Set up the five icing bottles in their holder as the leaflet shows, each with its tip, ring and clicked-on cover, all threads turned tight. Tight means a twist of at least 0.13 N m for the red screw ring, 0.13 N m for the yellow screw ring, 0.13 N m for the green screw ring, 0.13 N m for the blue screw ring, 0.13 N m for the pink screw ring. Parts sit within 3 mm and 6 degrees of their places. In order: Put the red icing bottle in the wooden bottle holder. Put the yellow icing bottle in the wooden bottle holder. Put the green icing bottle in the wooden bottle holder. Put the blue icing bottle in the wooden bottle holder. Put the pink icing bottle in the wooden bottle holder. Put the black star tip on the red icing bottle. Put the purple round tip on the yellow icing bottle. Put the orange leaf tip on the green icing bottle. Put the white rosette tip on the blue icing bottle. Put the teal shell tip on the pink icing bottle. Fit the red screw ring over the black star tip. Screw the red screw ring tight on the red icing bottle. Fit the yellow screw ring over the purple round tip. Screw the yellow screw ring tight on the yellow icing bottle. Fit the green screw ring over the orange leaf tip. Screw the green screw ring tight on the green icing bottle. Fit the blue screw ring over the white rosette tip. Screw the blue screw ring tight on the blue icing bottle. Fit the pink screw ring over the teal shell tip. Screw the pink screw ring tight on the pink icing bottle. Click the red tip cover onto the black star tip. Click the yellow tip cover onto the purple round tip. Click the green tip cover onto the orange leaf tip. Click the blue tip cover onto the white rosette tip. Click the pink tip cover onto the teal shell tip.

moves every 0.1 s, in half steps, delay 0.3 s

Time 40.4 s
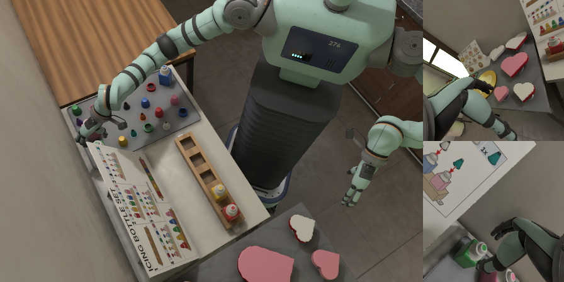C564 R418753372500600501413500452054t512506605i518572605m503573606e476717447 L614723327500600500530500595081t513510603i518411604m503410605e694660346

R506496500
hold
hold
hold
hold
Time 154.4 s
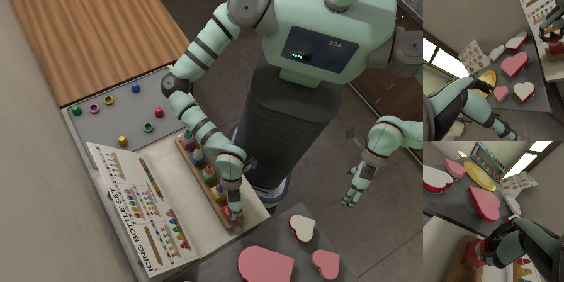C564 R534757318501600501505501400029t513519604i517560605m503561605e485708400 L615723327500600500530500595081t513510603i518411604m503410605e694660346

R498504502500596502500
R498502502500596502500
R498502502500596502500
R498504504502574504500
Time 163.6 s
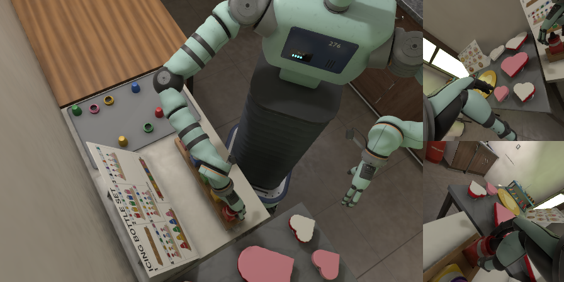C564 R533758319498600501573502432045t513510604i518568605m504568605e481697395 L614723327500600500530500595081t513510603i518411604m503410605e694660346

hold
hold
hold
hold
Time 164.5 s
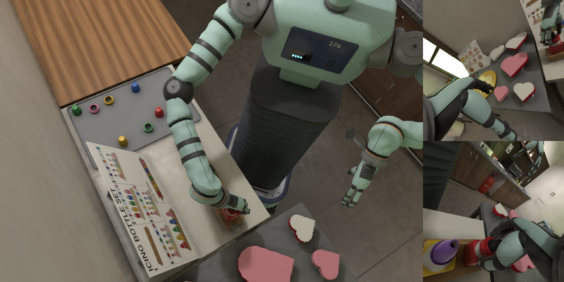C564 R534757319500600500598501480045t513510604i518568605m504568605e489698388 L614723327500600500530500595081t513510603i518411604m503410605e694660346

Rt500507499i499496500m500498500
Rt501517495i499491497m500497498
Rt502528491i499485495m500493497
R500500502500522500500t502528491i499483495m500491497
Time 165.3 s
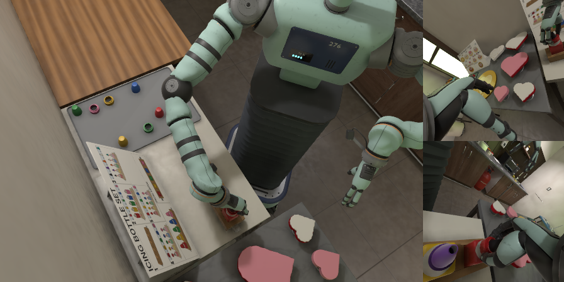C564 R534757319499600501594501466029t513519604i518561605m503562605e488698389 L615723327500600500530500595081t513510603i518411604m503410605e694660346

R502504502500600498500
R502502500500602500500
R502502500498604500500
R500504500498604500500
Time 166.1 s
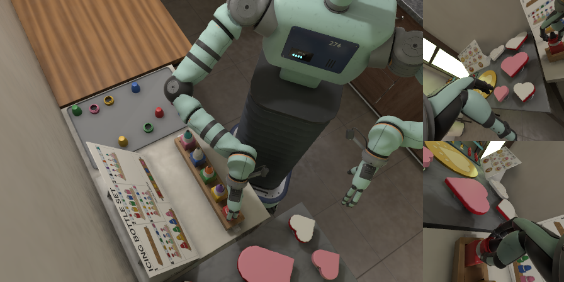C564 R534758318501600501470501405029t513519604i518560605m504562605e488707396 L615723327500600500530500595081t513510603i518411604m503410605e694660346

R498502504500552502500
R498502504500536502500t508529490i499482495
R496502506500518502500
R496502506t511529490m499487496
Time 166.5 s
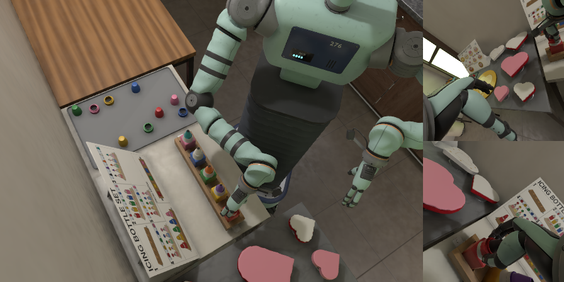C564 R534758318501600500423501436029t508519604i518559605m504562605e504717392 L615723326500600500530500595081t513510603i518411604m503410605e694660346

hold
hold
Rt506517496i498490497m500493498
Rt500502500i500499500m501500500
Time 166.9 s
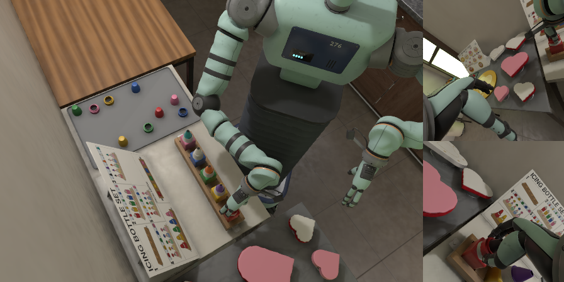C564 R534758318500600500417500445029t509519604i519559605m504562605e509719392 L615723327500600500530500595081t513510603i518411604m503410605e694660346

Rt499499500i500501500m501501500
Rt500499500i500501500m501502500
Rt500499500i500502500m501502500
Rt500498500i500502500m500503500
Rt502491500i499508500m500507500
Rt503491500i498510500m500507500
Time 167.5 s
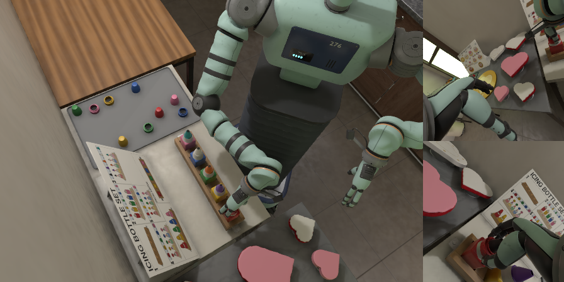C564 R534758318500600500416500445033t508516604i520561605m504564605e509719392 L615723327500600500530500595081t513510603i518411604m503410605e694660346

Rt503495500i498506500m500503500
Rt502499500
R498484502
R496458504i500499500e498494494
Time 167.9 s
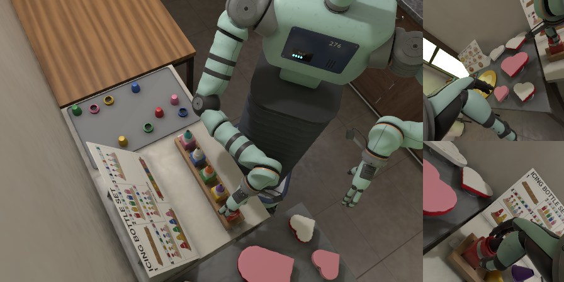C564 R534758318500600500416500445047t510510604i519568605m504570605e509719392 L615723327500600500530500595081t513510603i518411604m503410605e694660346

R489442513500498500500e488496501
R472444530500494500500e471504518
R451454547500488500500t501500500e450508539
R434466562500484500500e431506558
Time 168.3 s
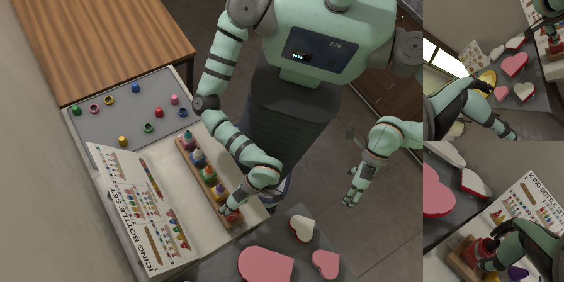C564 R534754318500600500416500446049t512509604i518570605m504570605e509718391 L615723327500600500530500595081t513510603i518411604m503410605e694660346

R424478573500482500500e416498571
R420490575502480500500
R418498575502480502500
R420500575502480502500
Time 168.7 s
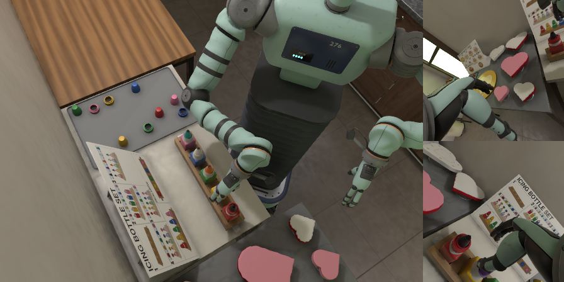C564 R524744327501600499421500439049t513509604i518570605m504570605e499720400 L615723327500600500530500595081t513510603i518411604m503410605e694660346

R422504575502480500500
R422512577502482500500
R422516575500482500500e441438612
R422518573500480500500
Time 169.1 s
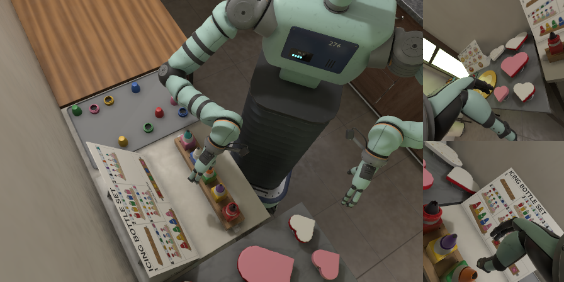C564 R507743344500600500432500427049t513509604i518570605m504570605e479716420 L614723327500600500530500595081t513510603i518411604m503410605e694660346

R424518573500480500500
R424520573500482500500
R426520573500482500500
R426520573500480500500
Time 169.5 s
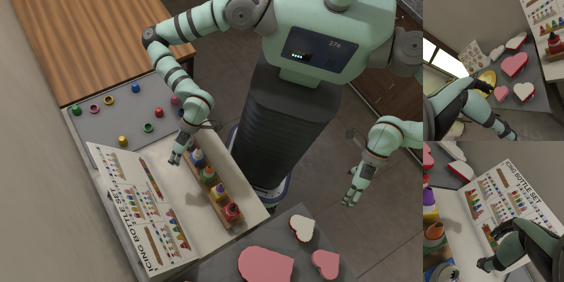C564 R490747360500600500443500418049t513509604i518570605m504570605e466703445 L614723327500600500530500595081t513510603i518411604m503410605e694660346

R426520573500480500500
R426520573500482500500
R428518570500482500500
R428518570500480498500
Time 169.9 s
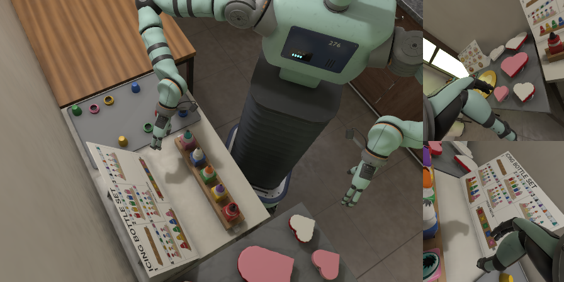C564 R473752376500600500456500410049t513509604i518570605m504570605e463683465 L614723327500600500530500595081t513510603i518411604m503410605e694660346

R426520573500482498500
R426520571500482500500
R426520571500482500500
R426518571500482500500
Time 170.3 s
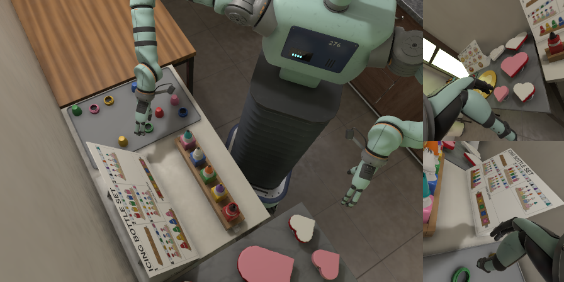C564 R456757392500600500471500404049t513509604i518570605m504570605e463665470 L614723327500600500530500595081t513510603i518411604m503410605e694660346

R426518571500480500500
R426518573500480500500
R430520572500482500500
R432520570500484500500
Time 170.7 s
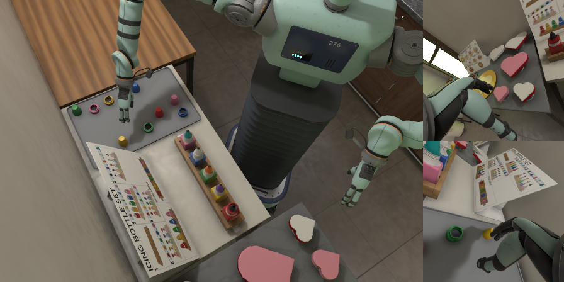C564 R439762408500600500485500401049t513509604i518570605m504570605e462659466 L614723327500600500530500595081t513510603i518411604m503410605e694660346

R441520560500486500500
R458522541500490502500
R477520523502494502500
R493508510
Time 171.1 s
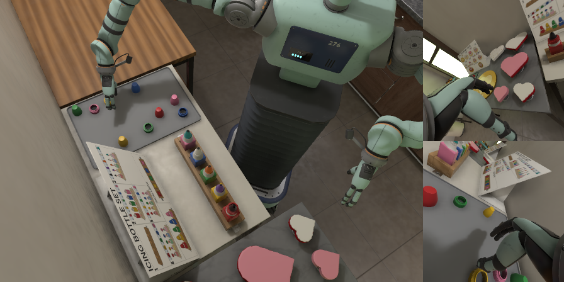C564 R422767424500600499500500400049t513509604i518570605m504570605e461667466 L614723327500600500530500595081t513510603i518411604m503410605e694660346

hold
hold
hold
hold
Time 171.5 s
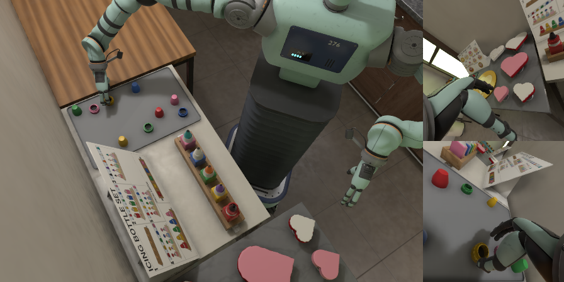C564 R416772430500600500505500400049t513509604i518570605m504570605e462677465 L614723327500600500530500595081t513510603i518411604m503410605e694660346

hold
R504496500
hold
hold
hold
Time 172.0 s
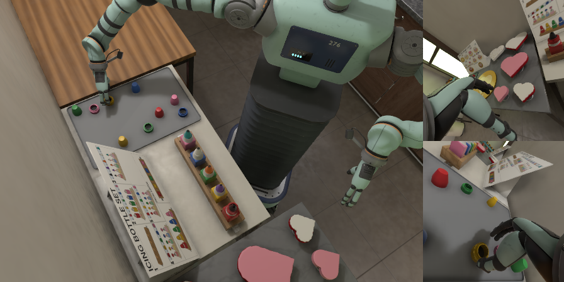C564 R416772430500600500505500400049t513509604i518570605m504570605e462676465 L614723327500600500530500595081t513510603i518411604m503410605e694660346

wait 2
R500508502
R498522504498500500500
R500528504
R500526502
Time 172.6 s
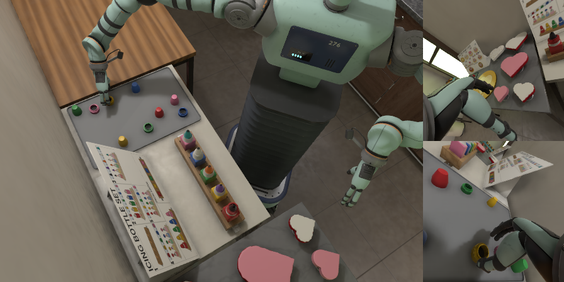C564 R416772430500600500505500400049t513509604i518570605m504570605e462676465 L614723327500600500530500595081t513510603i518411604m503410605e694660346

R502518500
R502508500
R502502502
hold
